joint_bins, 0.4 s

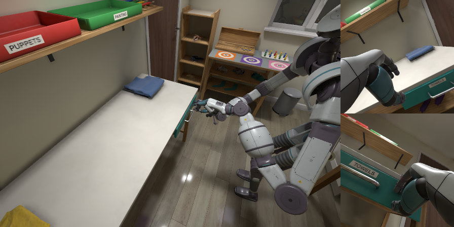R joints 39 31 -63 79 -103 -65 140, 708 -125 708, 96 10 -25, 26 -1 97, 27, tips 21 35 153, 30 81 155, 5 83 154. L joints 24 43 -23 140 -3 -63 53, 588 174 944, 49 -12 -86, -87 0 -50, 56, tips 21 -20 153, 30 -96 155, 6 -97 155. Torso joints 480. Base. Camera 496 994 1649, 27 -68 -68, -91 -41 4

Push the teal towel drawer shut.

130 127 128 126 128 129 129 61 128 128 128 128 128 128 128 127 128 128 128 128 128 128 128 128 121 128 128 128 128 128 128 128 128 128 128 128 128 128
